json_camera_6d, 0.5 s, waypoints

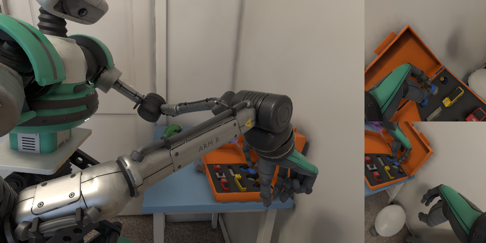R 185 151 404, -3 95 31, 86 -13 49, 24, tips 15 27 124, 24 66 125, 7 66 125, -10 41 66, -22 39 60. L 236 136 665, -3 95 30, -99 -6 10, 4, tips 15 -37 124, 24 -55 125, 6 -56 126, -10 -43 56, -22 -41 51. Base. Camera 1175, 3 -95 -31
{"right": {"position": [0.185, 0.151, 0.404], "rotation": [-0.507, -0.280, 0.815, 0.861, -0.133, 0.491], "gripper": 0.024, "thumb": [0.015, 0.027, 0.124], "index": [0.024, 0.066, 0.125], "middle": [0.007, 0.066, 0.125], "ring": [-0.010, 0.041, 0.066], "little": [-0.022, 0.039, 0.060]}, "left": {"position": [0.236, 0.136, 0.665], "rotation": [-0.118, 0.297, -0.948, -0.993, -0.062, 0.104], "gripper": 0.004, "thumb": [0.015, -0.037, 0.124], "index": [0.024, -0.055, 0.125], "middle": [0.006, -0.056, 0.126], "ring": [-0.010, -0.043, 0.056], "little": [-0.022, -0.041, 0.051]}, "base": [0.000, 0.000, 0.000]}

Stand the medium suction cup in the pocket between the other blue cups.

{"right": {"position": [0.185, 0.151, 0.404], "rotation": [-0.507, -0.280, 0.815, 0.861, -0.133, 0.491], "gripper": 0.024, "thumb": [0.015, 0.027, 0.124], "index": [0.024, 0.066, 0.125], "middle": [0.007, 0.066, 0.125], "ring": [-0.010, 0.041, 0.065], "little": [-0.021, 0.039, 0.060]}, "left": {"position": [0.236, 0.149, 0.669], "rotation": [-0.116, 0.296, -0.948, -0.993, -0.059, 0.103], "gripper": 0.000, "thumb": [0.016, -0.044, 0.122], "index": [0.023, -0.051, 0.124], "middle": [0.006, -0.052, 0.124], "ring": [-0.010, -0.042, 0.057], "little": [-0.021, -0.041, 0.052]}, "base": [0.000, 0.000, 0.000]}
